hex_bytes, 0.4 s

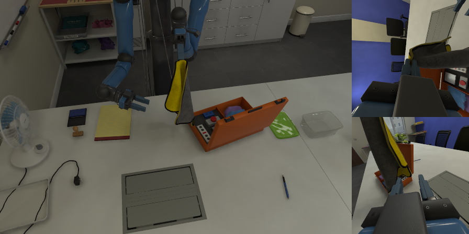R -158 867 873, 95 19 -26, -26 -1 -96, 44. L 20 636 944, 4 48 -87, -2 88 48, 6. Base. Camera 1182, 0 74 67, 100 0 0

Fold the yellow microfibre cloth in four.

8776B299D57F851880913800800800800800800ECB800800800
